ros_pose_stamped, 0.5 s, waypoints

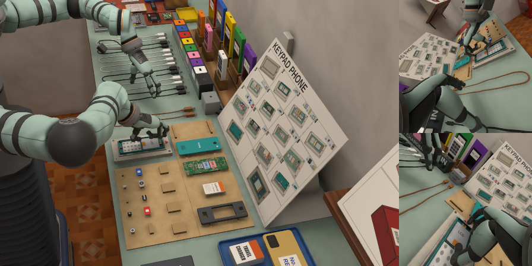R 531 -152 31, 0 8 -100, 100 -3 0, 30, tips 13 10 91, 13 68 91, 5 36 62. L 546 36 72, 0 0 -100, -57 82 0, 81, tips 13 10 103, 18 -89 104, 3 -90 105. Base. Camera 396 -1106 922, 21 71 -67, 97 -25 4
right_pose: {position: {x: 0.5314, y: -0.1520, z: 0.0314}, orientation: {x: -0.717, y: -0.696, z: -0.029, w: 0.027}}
right_gripper: {position: 0.0298}
right_thumb: {thumb_x: 0.0134, thumb_y: 0.0099, thumb_z: 0.0911}
right_index: {index_x: 0.0133, index_y: 0.0683, index_z: 0.0915}
right_middle: {middle_x: 0.0054, middle_y: 0.0362, middle_z: 0.0620}
left_pose: {position: {x: 0.5457, y: 0.0357, z: 0.0720}, orientation: {x: -0.298, y: 0.955, z: 0.000, w: 0.000}}
left_gripper: {position: 0.0806}
left_thumb: {thumb_x: 0.0127, thumb_y: 0.0103, thumb_z: 0.1033}
left_index: {index_x: 0.0178, index_y: -0.0890, index_z: 0.1043}
left_middle: {middle_x: 0.0035, middle_y: -0.0895, middle_z: 0.1052}
base: {forward: 0.0000, left: 0.0000, turn_left: 0.000}

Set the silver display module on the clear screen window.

right_pose: {position: {x: 0.5312, y: -0.1553, z: 0.0371}, orientation: {x: -0.717, y: -0.696, z: -0.029, w: 0.027}}
right_thumb: {thumb_x: 0.0124, thumb_y: 0.0106, thumb_z: 0.0911}
right_index: {index_x: 0.0134, index_y: 0.0685, index_z: 0.0915}
right_middle: {middle_x: 0.0054, middle_y: 0.0363, middle_z: 0.0620}
left_pose: {position: {x: 0.5457, y: 0.0357, z: 0.0719}, orientation: {x: -0.298, y: 0.955, z: 0.000, w: 0.000}}
base: {forward: 0.0000, left: -0.0001, turn_left: 0.000}
